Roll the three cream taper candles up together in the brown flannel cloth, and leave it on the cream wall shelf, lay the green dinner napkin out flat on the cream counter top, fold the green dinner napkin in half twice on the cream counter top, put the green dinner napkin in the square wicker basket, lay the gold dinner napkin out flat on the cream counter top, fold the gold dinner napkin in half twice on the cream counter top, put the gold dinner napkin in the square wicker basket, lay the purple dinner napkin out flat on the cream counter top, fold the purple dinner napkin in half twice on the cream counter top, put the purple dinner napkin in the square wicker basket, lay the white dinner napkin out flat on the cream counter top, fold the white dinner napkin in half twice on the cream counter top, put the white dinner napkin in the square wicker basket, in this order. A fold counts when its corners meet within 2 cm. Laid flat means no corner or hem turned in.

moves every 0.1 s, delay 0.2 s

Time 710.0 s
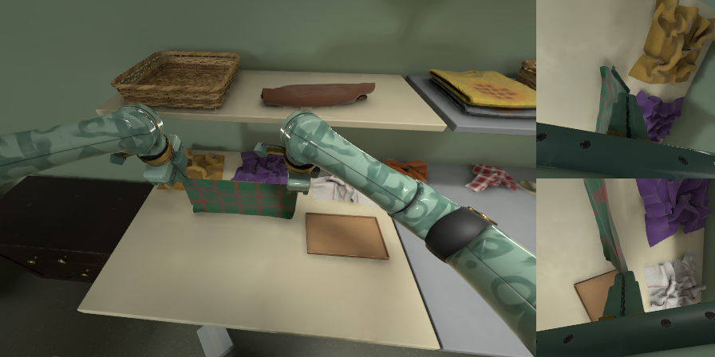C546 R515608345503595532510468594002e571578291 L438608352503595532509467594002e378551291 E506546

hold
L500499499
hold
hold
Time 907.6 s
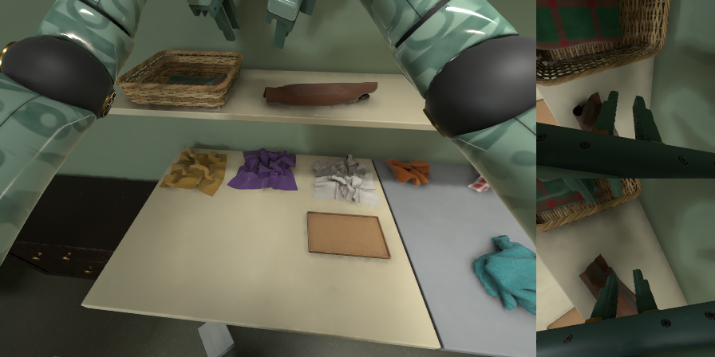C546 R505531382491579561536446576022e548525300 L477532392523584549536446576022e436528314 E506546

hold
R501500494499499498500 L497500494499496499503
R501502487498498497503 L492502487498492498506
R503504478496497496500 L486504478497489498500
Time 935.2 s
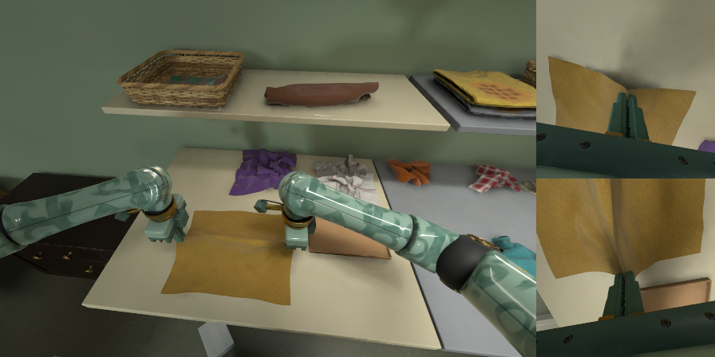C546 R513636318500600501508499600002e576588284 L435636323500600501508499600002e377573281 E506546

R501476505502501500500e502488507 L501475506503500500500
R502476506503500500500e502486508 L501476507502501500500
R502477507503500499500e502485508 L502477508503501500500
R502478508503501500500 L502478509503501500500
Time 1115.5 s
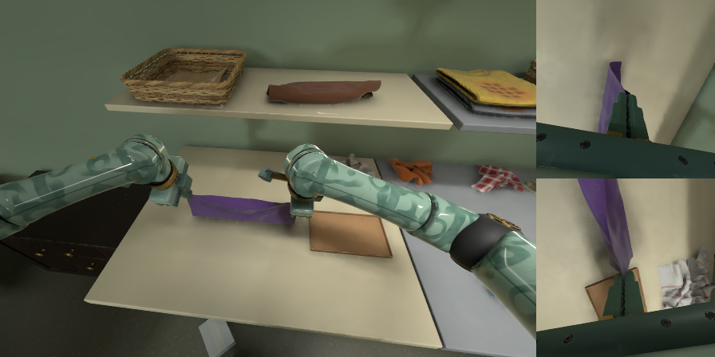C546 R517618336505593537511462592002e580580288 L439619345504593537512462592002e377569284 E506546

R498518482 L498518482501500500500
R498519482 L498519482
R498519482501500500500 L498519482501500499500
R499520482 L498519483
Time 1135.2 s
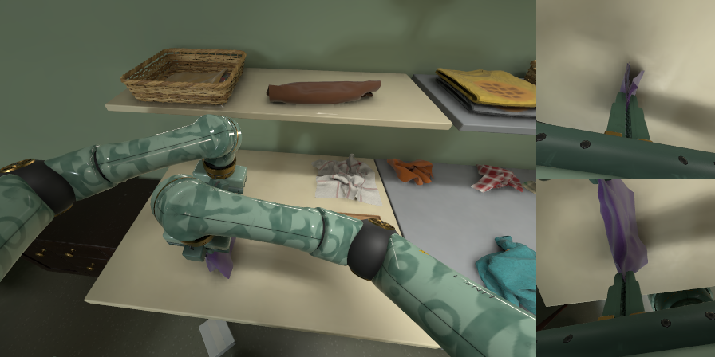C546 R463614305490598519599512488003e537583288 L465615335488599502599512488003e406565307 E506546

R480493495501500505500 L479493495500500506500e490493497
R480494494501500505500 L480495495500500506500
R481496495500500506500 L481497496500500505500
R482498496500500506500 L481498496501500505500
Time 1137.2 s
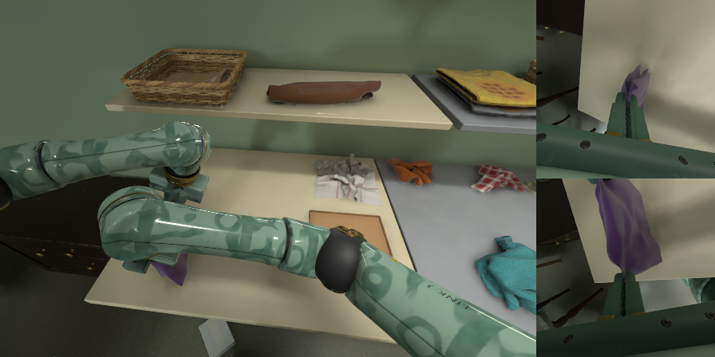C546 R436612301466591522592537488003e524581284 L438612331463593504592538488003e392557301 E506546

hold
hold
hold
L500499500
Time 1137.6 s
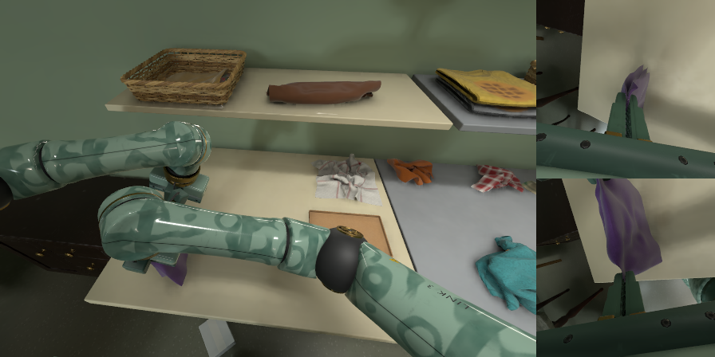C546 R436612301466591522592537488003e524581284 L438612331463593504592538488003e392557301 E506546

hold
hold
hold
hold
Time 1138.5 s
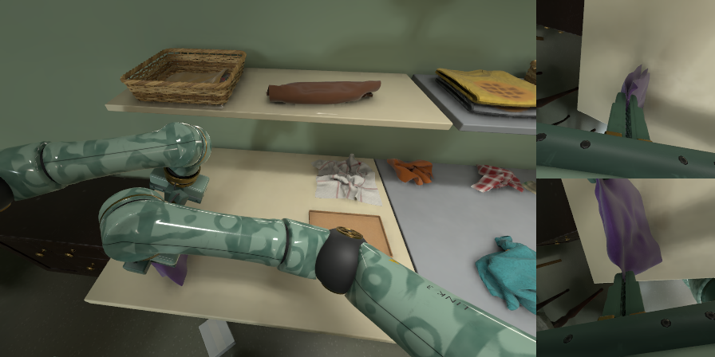C546 R435613301465591522592538488003e524582284 L437614331463593504592538488003e392557301 E506546

R503508499501500502500 L504507499
R508504498 L509504499501500501500
R516502498 L515502498
R520501497 L520501498500500501500
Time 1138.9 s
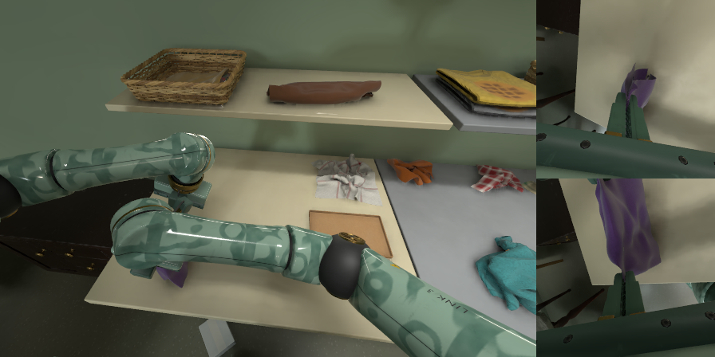C546 R436617301463590523591540489003e526584283 L438618331461592505591539488003e393560301 E506546

R521501497500499501500 L522501497
R521502498 L521501497500500501500
R519503498499500501500 L519502497
R518504498 L518504498
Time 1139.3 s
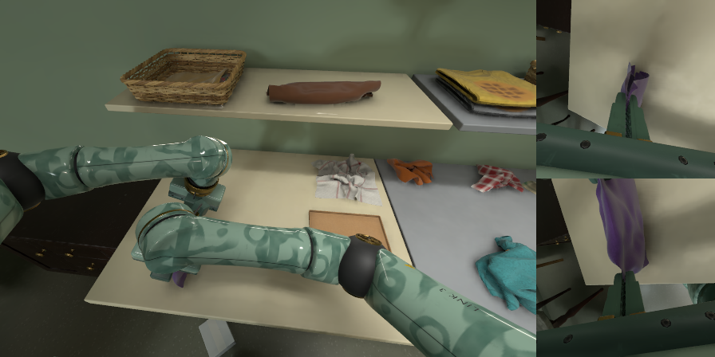C546 R445618300462590523591541489003e533588284 L446619330460591505591540489003e399560305 E506546

R517506498 L517505498500500501500
R515506498500500500500 L516506498e516507505
R512505498500500501500 L513505498
R508503499 L508503498
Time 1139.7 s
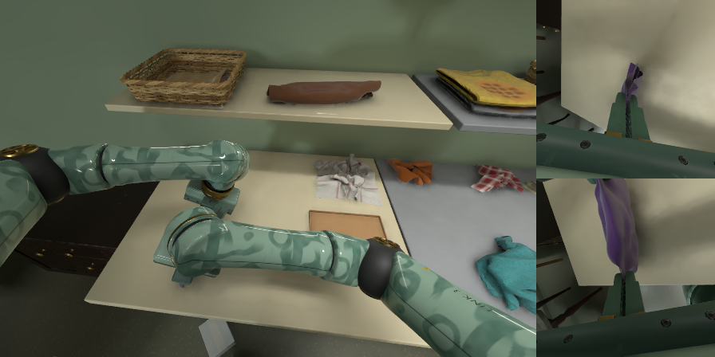C546 R452620299461590522590542489003e541591284 L454620329458591505590542489003e407560308 E506546

R504502499 L504501499
hold
hold
hold
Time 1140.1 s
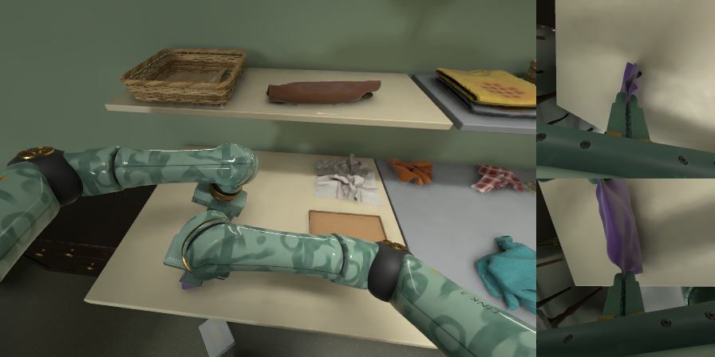C546 R455621298461589522590542489003e546592283 L457622329458591505590542489003e411562309 E506546

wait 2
R503501499 L502502499500500501500
R506504499501500501500 L506504499
R510508499501500502500 L511507498501500502500
R513510498500500502500 L514510498501500502500
R515512498500500502500 L515512498500500502500
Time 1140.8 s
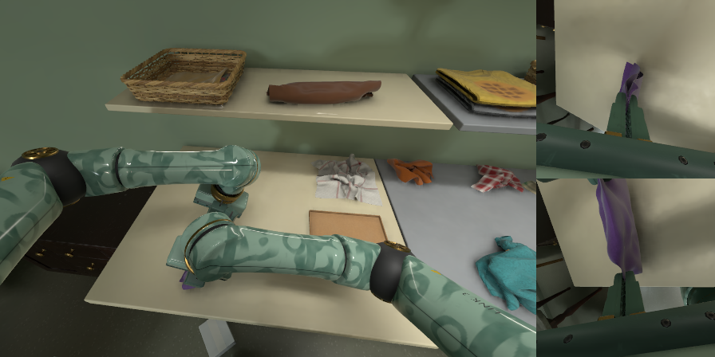C546 R457622298460589523590543489003e547593283 L458623328458590505590543489003e412562310 E506546

R514513498500500502500 L514512498
R513514498500500502500 L513513498501500502500
R512514498500500502500 L512514498501500502500
R512516498500500502500 L512516498500500502500
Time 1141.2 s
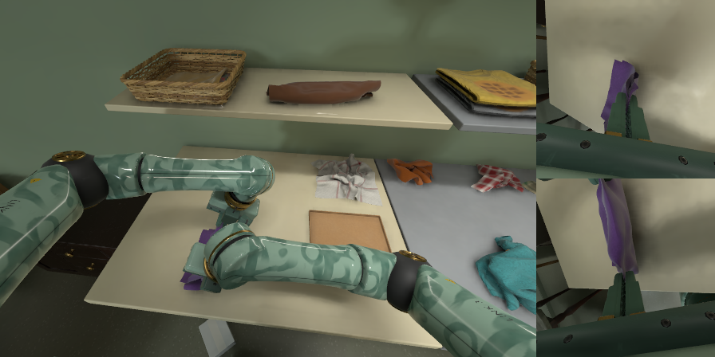C546 R462627298458588523588545489003e555597280 L464628328455589505589545489003e419565311 E506546

R511517498500500502500 L512517499500500502500
R511516498500500502500 L512516499501500502500
R511515499500500503500 L511514498501500502500
R511514499 L511513498
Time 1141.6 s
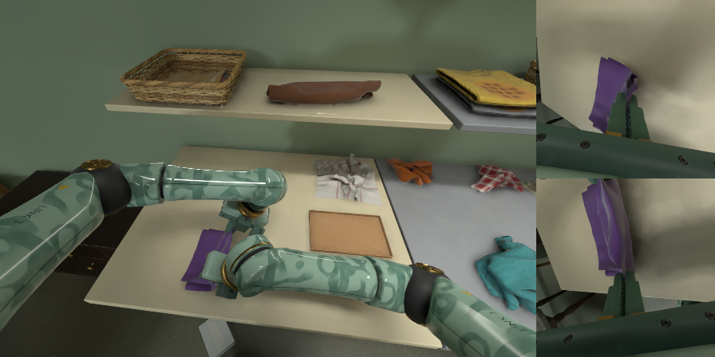C546 R467634297455586523587548489003e562600276 L469635327452587505587549489003e427570310 E506546

R510512498501500502500 L510512498500500502500
R510511498501500503500 L509510499501500502500
R510510499500500503500 L510510498501501502500
R510508498500500502500 L510509498500501502500
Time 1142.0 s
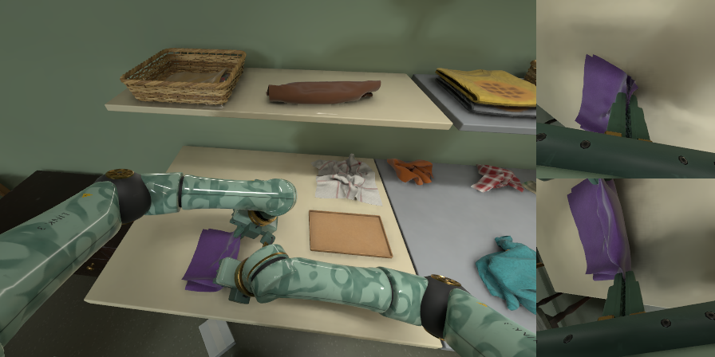C546 R472640296452585523585551490003e569603272 L474641327449586506585551490003e434574309 E506546

R510507498500500502500 L510507499500500502500
R511507499500500503500 L512506499501500502500
R513507499500500503500 L514506498501500502500e519508494
R512505498 L512505498501500502500
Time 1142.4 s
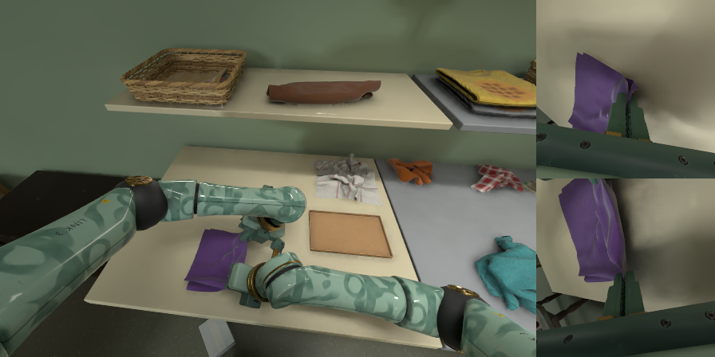C546 R476644296449583524583554490003e574604268 L478645326446584506583554489003e441577308 E506546

R509503498501500502500 L509503498501500502500
L504501499
hold
R500500500
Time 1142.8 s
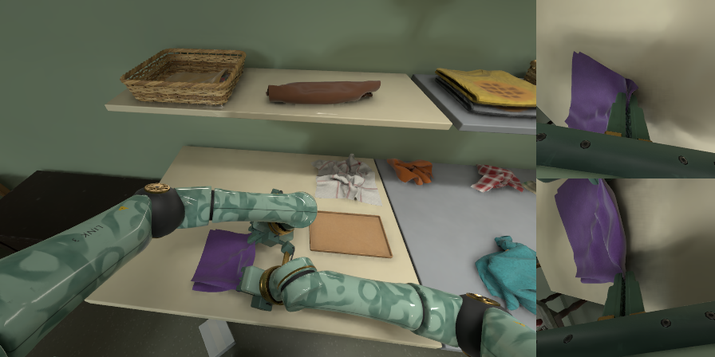C546 R481647295446581524581557490003e580604265 L483647325443582507581557490003e448579305 E506546

L500500500
hold
R501500499500500500512 L500499500500500500512
R501499499 L500498500
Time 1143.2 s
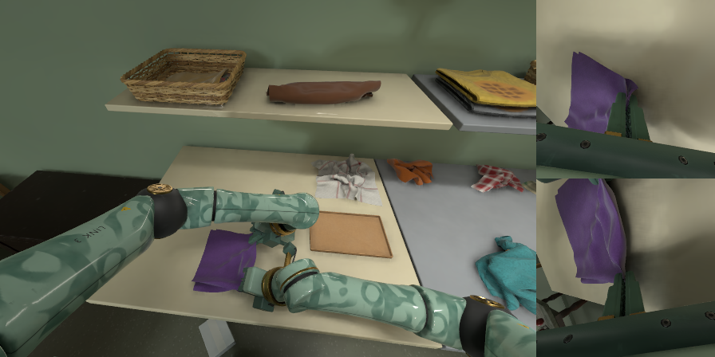C546 R482647295446580525581558490003e581604264 L484647325443582507581557490003e448579305 E506546

R500497500500500500516e501497505 L500497500500500500515
R501495500e501496505 L501496499
R503496500 L503497499
R505495500500500499500 L506495499499500499500
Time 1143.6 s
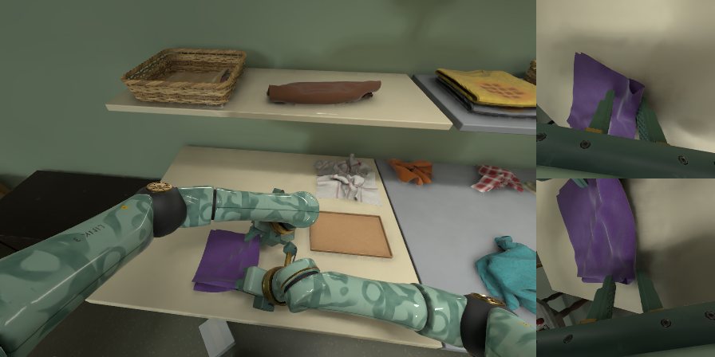C546 R482646295446581525581558490030e582604265 L484646326443582507581557490030e448579306 E506546

R507496498499500497500 L508495498499500498500
R510496498499500496500 L511496499500500497500
R513496499500500496503 L513497499500500496500
R512496499500500496500 L512495498500500495500
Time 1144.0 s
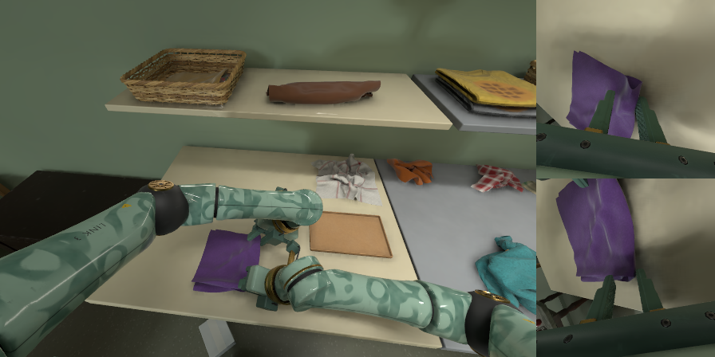C546 R484644295448582524583555490030e583603266 L486645325445583507582556490030e449578306 E506546

R509494499500500495500 L509493499500500495504
R506489501499500493500 L506489501499500493500
R504485503499500491505 L504485503499500491505
R503480506499500489500 L503479506499500489500
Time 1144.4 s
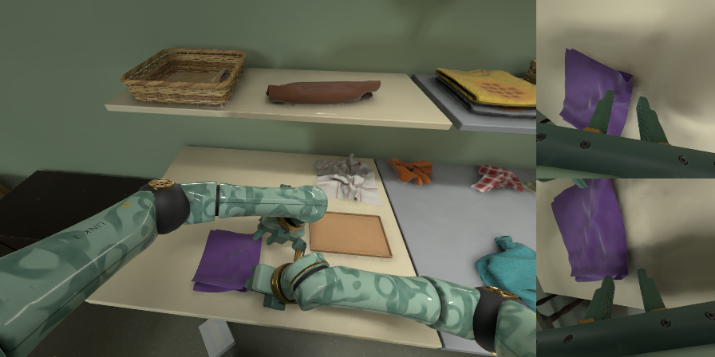C546 R489642294454586524586549489033e585601267 L491642325451587506586549489034e450577306 E506546

R504476507499500488500 L503476508498500488503
R504477509498500487500 L504477509498500488500
R504481509499499487507 L504481508499499489504
R503486509501494491500 L500486507501494491500
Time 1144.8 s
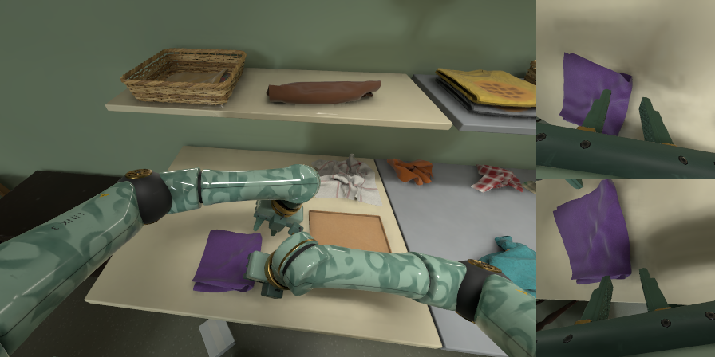C546 R491633297468592522593535488038e580595276 L493633328466594504593534488040e443574309 E506546

R502490510503488494504 L496490507503489492504
R503492510504486496500 L492492507505487493500
R503492510505486496504 L487493507505486493505
R504493511505486496500 L482493507505486493500
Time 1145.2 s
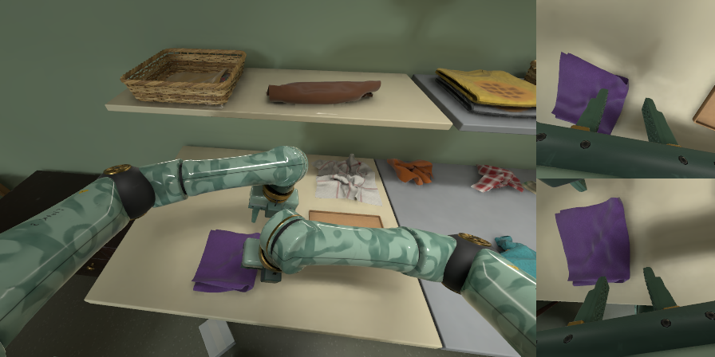C546 R492627301477595521597523500049e575588284 L492628331479598504598521500048e435572310 E506546

R504494511505485496504 L479493508505486493504
R504494511505485496500 L477494508505486494500e470503494
R504495511505485496505 L476495509505485494504
R504495512504485496500 L475495508505485493500
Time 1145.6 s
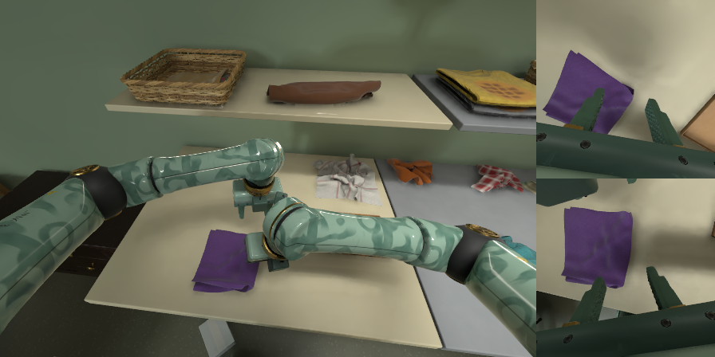C546 R494624306478595523596517523057e577584286 L484625334488599509597510522057e424571309 E506546

R504496511504485496504 L475495508505486493504
R503496510505485496500 L477496507505486493500
R503497511505485496504 L479497506505485493505
R503498510505485496500 L481498505504485493500
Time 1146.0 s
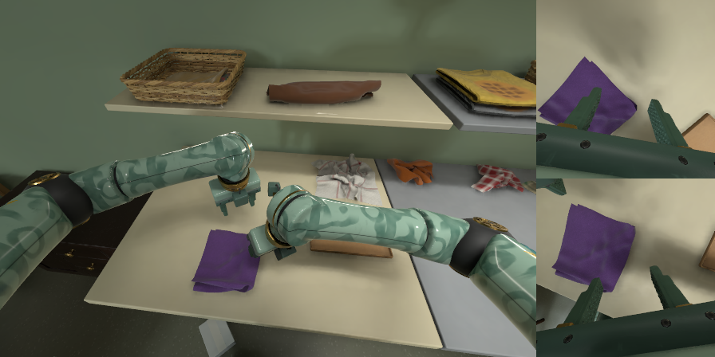C546 R496622311479595524589509545066e578582288 L474623338496599514590497543065e410572306 E506546

R502499509505485496505 L484499504504486493505
R501500510507486496500 L488499502505487494500
R499500510509487495505 L489500500505487494505
R498501510509487495500 L490501499505487494500
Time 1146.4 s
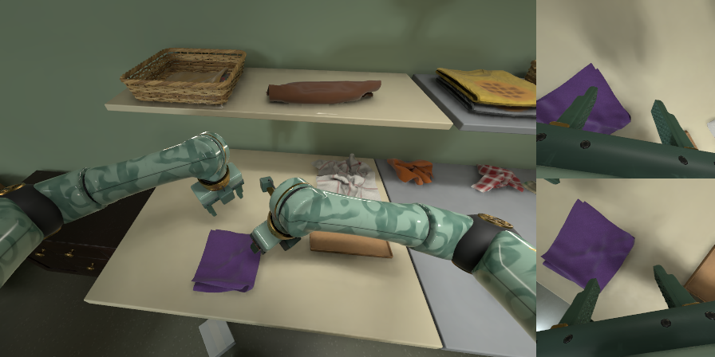C546 R497622316479594526576499565075e579580288 L466622340503598521578485561075e400573301 E506546

R496502511509487495505 L490503497506487494505
R494503512510486496500 L490503496506486494500
R493503511510486496505 L490503495506486494505
R492504510510486495500 L490504494505486494500
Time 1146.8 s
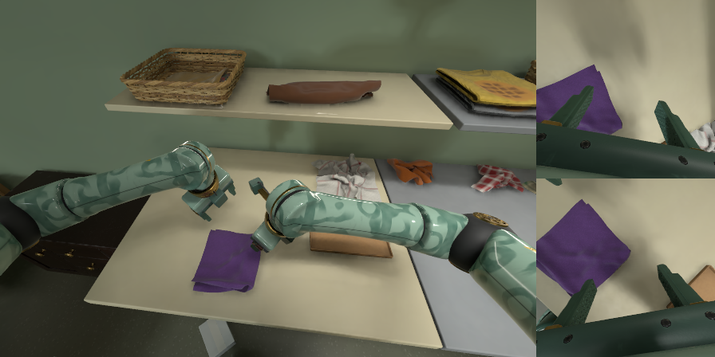C546 R496623320480592535561484577085e577580289 L462623340507595530563473573085e393574296 E506546

R491504511510486495505 L490504493505486493505
R491504511510487496500 L491504494505487494500
R492504509509487496505 L492505493505487494505
R492504508509488496500 L493504493505488495500
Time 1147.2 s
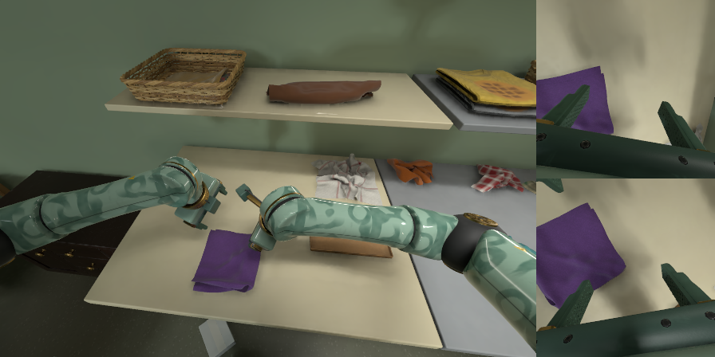C546 R492625326478587543542468585095e575581289 L458624337508592539543461582095e387576290 E506546

R492503508509488496505 L493503494505488495505
R493503507508489496500 L494503495505489495500
R494502505507490497505 L495503496504490496505
R496501503506491497500 L497502497503492496500
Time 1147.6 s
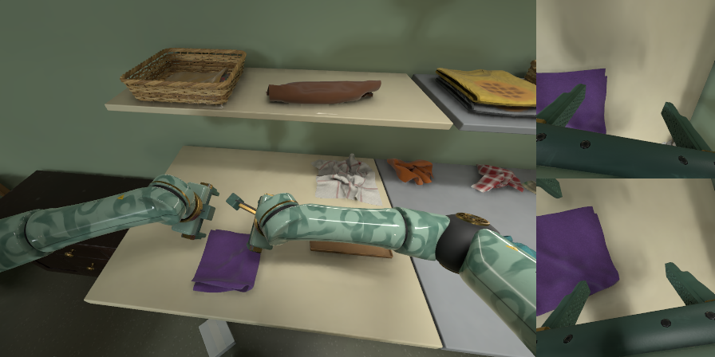C546 R489626330475583550523455586105e573581289 L454626335508588547524452585105e383578284 E506546

R498500502505493498500 L498501498503493497500
R499500501503496499500 L499500498502496498500
hold
L500499500500500500500
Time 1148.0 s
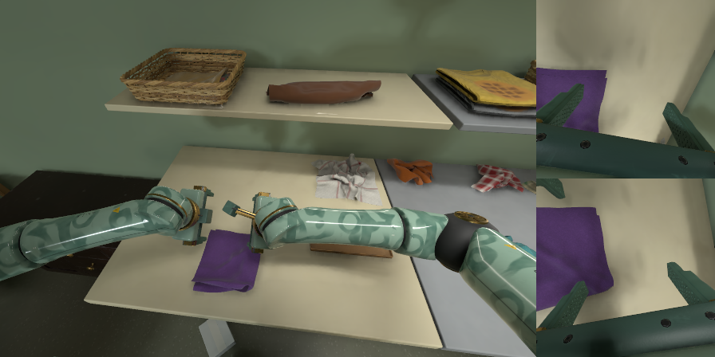C546 R487627331472580553511447584110e573581290 L453627334506585552511447584110e382580281 E506546

hold
R500500499499500500484 L500500499499500500484
R499501496497500500500 L500502495497500500500
R498502492495500500483 L498503490494500500484
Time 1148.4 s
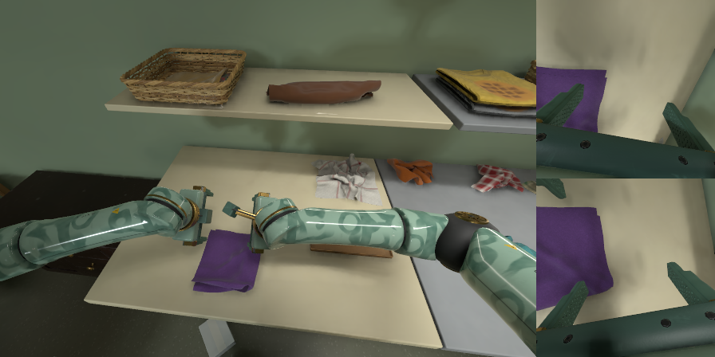C546 R487627331472580553511447584108e573581290 L453627334507585553510447584107e382580281 E506546

R497504487493500500500 L497505482491501499500
R495506481491500500485 L495507476490501499484
R494507476490500499500 L494509470489500500500
R493508473489501499484 L494510466487501500485
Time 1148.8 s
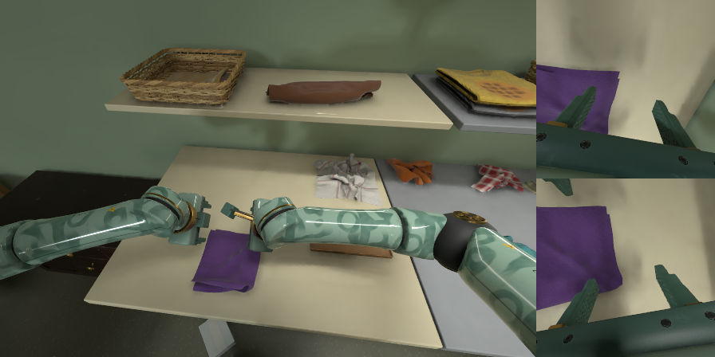C546 R486629327472584547511455588065e572581290 L452629328508590544511456589065e381579280 E506546

R493508471489501500500 L493511464487501499500
R492508470488500500484 L493511462487501499484
R492508470488500499500 L493510462486500499500
R493508472489501499484 L493509464487500499484
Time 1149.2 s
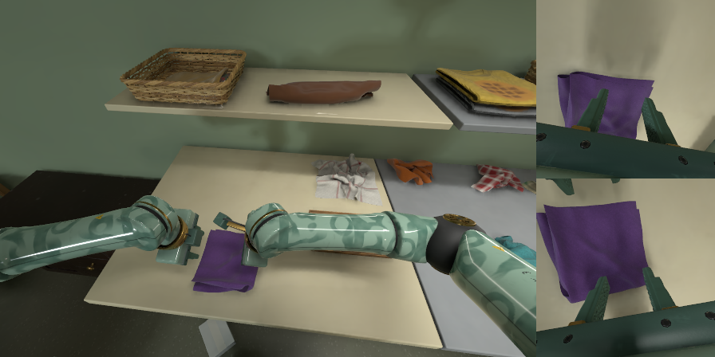C546 R483632315472590533511469594033e570582289 L449633313508596527511472595034e377577277 E506546

R494507475490501500500 L494509468488501499500
R495506479490500500485 L495508472488501499485
R496504484491500499500 L497505480490501499500
R497502489493500500500 L498503487492500500500
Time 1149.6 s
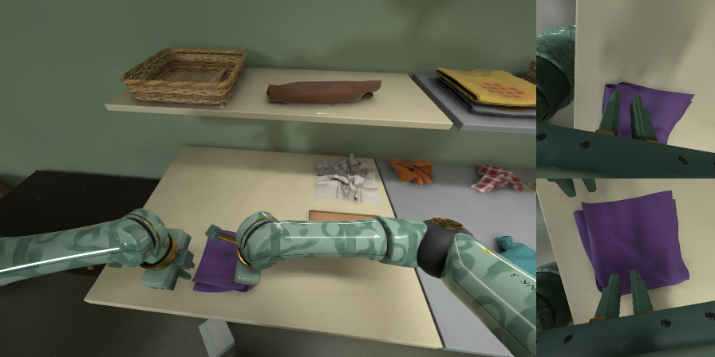C546 R480636304473595518512485598000e566584289 L446637299510599508512490599000e373575273 E506546

R499501495496500500500 L499501494
hold
hold
hold
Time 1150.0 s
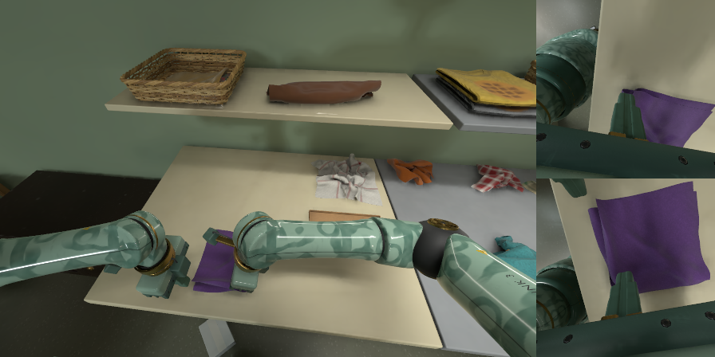C546 R479637300473596510512493599000e565585289 L445639294510599499512500599000e372574272 E506546

R499502500 L501503499
R498505500 L501508498
R497508499 L502512497
R497511499 L502515497
R497512500 L501515498
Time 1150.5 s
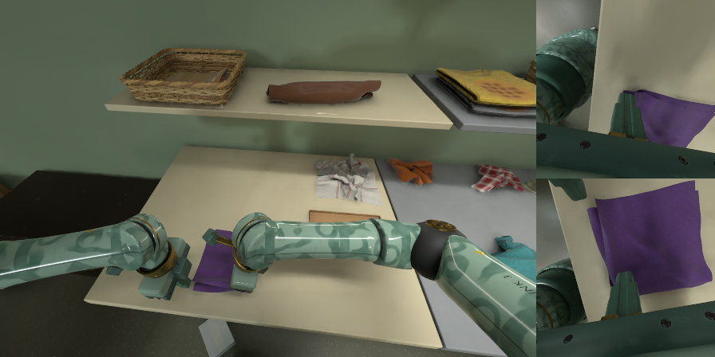C546 R478638300473596510512493599000e564585289 L445641294510600499512500599000e372575272 E506546

R498511500 L501513498
R499509500 L501510499
R500507500 L501508499
R500506500 L500506499
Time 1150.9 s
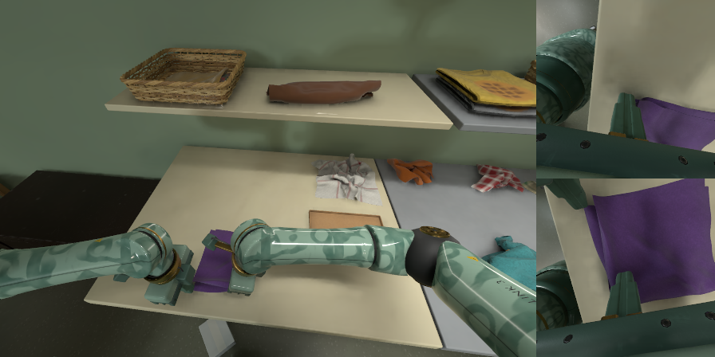C546 R477643300474596510512493599000e563588287 L446647293510599499512500599000e374578271 E506546

R500506500 L500504500
R500506499 L500502500
R500505499
R500504500
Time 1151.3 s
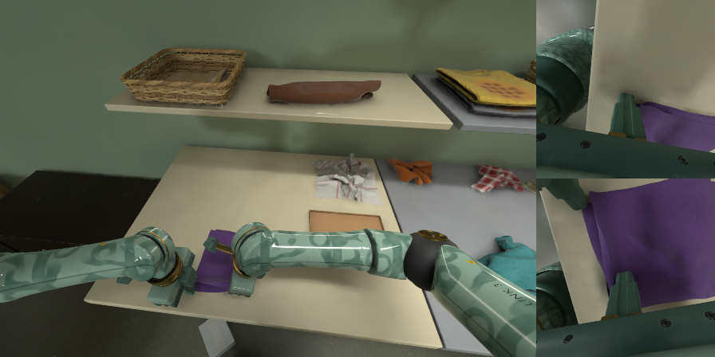C546 R477646300474596510512493599000e562589286 L446650293510599499512500599000e374580270 E506546

R500503500
hold
hold
R500500500
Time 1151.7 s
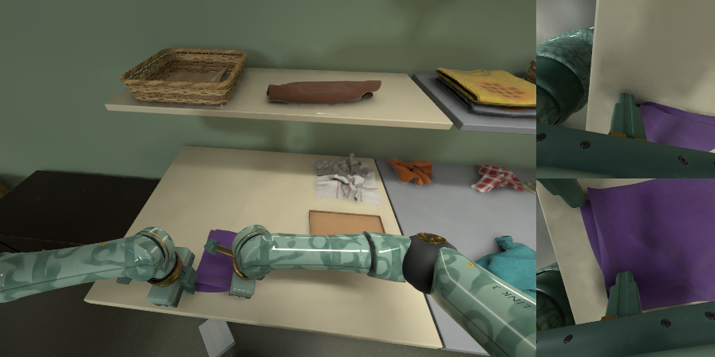C546 R477648300473596510512493599000e562590285 L446649293510600499512500599000e374580270 E506546

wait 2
L500501500500500502500
R500501500 L500501500500500504500
L501501500500500506500
R500501500 L501501500500500507500
L501502500501500507500
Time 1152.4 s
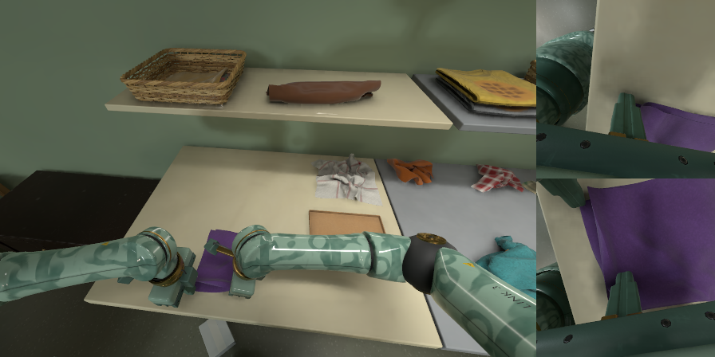C546 R477648300473596510512493599000e562590285 L446650293507600499512500599000e375581271 E506546

R500502500 L501502500501500506500
hold
hold
hold
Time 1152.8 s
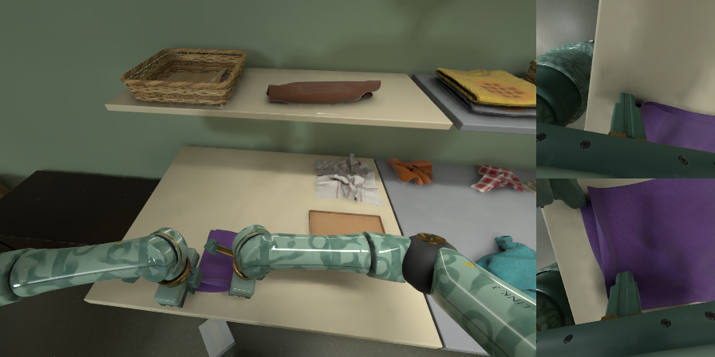C546 R477648301473596510512493599000e562590286 L446649293498600501512500599000e379583275 E506546

R501502500
R502502500
R503502500
R504502499
R505502499
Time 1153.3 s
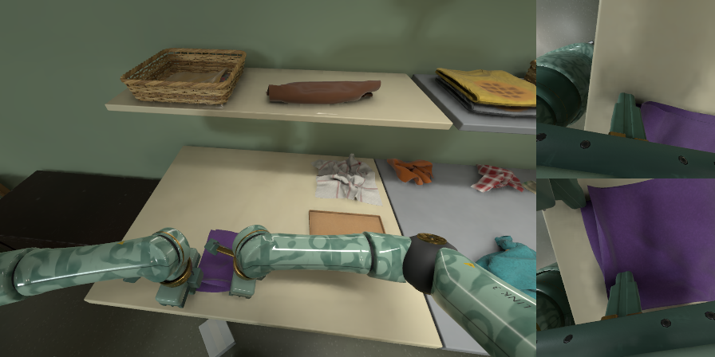C546 R477648301473596510512493599000e563590285 L446649293497600501512500599000e379583275 E506546

R505502500
R506502500
R506502500
R506502500
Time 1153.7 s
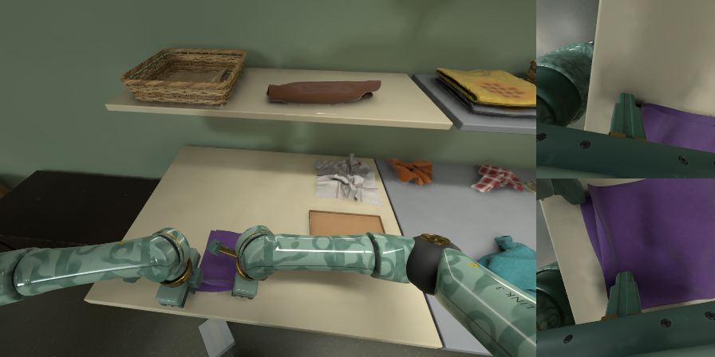C546 R478648300473596510512493599000e564590285 L447649293497600501512500599000e379583275 E506546

R505502500
R504502500
R503502500
R503502500
